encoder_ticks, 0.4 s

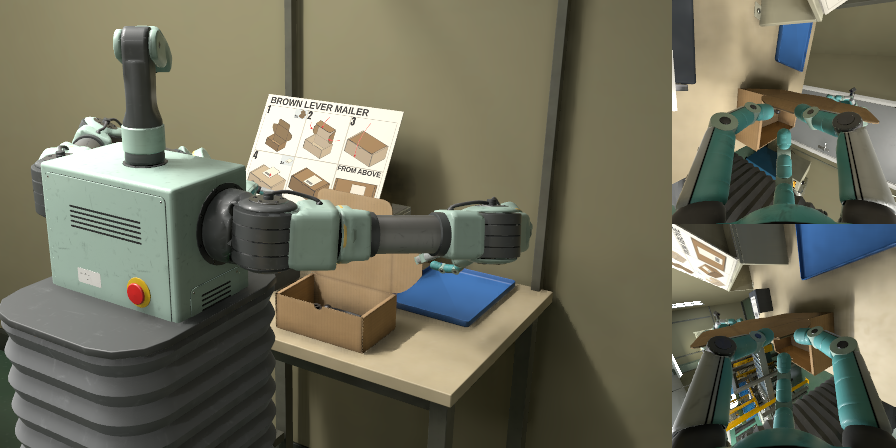R joints 84 46 -102 67 -41 57 -69, 643 -203 1046, 27 81 -53, -62 -28 -74, 28, tips 0 -22 147, 19 11 147, -19 11 147. L joints 91 42 -116 65 -25 55 -78, 646 191 1042, 26 -81 -53, 61 -28 74, 29, tips 0 23 147, 19 -11 147, -19 -11 147. Torso joints 456. Base. Camera -888 -911 1703, 80 50 -33, 53 -85 1
3009,2572,890,2807,1584,2691,1265,28,0,-22,147,19,11,147,-19,11,147,3080,2531,727,2788,1761,2670,1165,29,0,23,147,19,-11,147,-19,-11,147,456,0,0,2048

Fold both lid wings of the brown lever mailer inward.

2979,2526,900,2789,1589,2649,1278,29,0,-23,147,19,12,147,-19,12,147,3045,2487,744,2769,1772,2629,1175,29,0,23,147,20,-11,146,-20,-11,146,456,0,0,2048
